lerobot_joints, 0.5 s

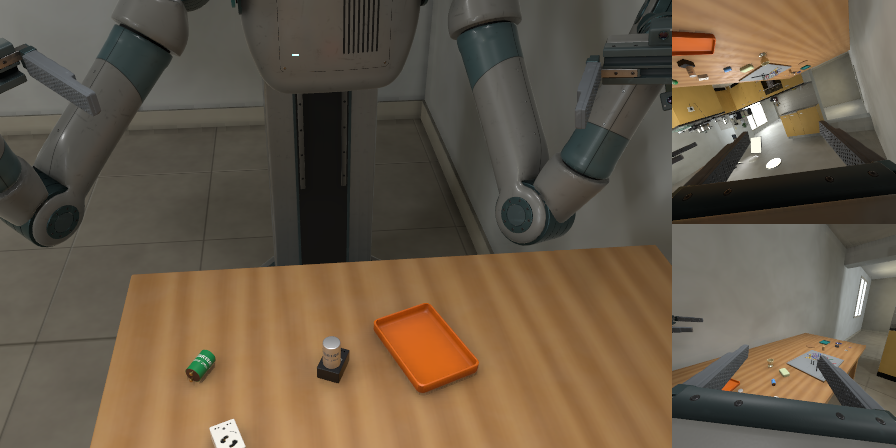R joints 29 32 30 123 -96 83 -7, 589 -362 318, 76 65 -7, 64 -76 -12, 128. L joints 37 5 32 137 59 -103 154, 599 267 297, 84 -54 -7, 55 81 20, 128. Torso joints 605. Camera 1169 -152 615, -80 12 -59, 14 99 0
{"right_j1.pos": 29.4, "right_j2.pos": 32.4, "right_j3.pos": 30.3, "right_j4.pos": 122.9, "right_j5.pos": -95.6, "right_j6.pos": 83.5, "right_j7.pos": -7.1, "right_grip.pos": 100, "left_j1.pos": 37.5, "left_j2.pos": 5.1, "left_j3.pos": 31.9, "left_j4.pos": 136.7, "left_j5.pos": 58.6, "left_j6.pos": -103.0, "left_j7.pos": 153.6, "left_grip.pos": 100, "t1.pos": 605.4}

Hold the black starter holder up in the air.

{"right_j1.pos": 29.1, "right_j2.pos": 32.7, "right_j3.pos": 27.3, "right_j4.pos": 123.8, "right_j5.pos": -96.1, "right_j6.pos": 84.6, "right_j7.pos": -7.5, "right_grip.pos": 100, "left_j1.pos": 37.3, "left_j2.pos": 6.6, "left_j3.pos": 29.6, "left_j4.pos": 134.4, "left_j5.pos": 61.4, "left_j6.pos": -102.6, "left_j7.pos": 150.6, "left_grip.pos": 100, "t1.pos": 605.6}
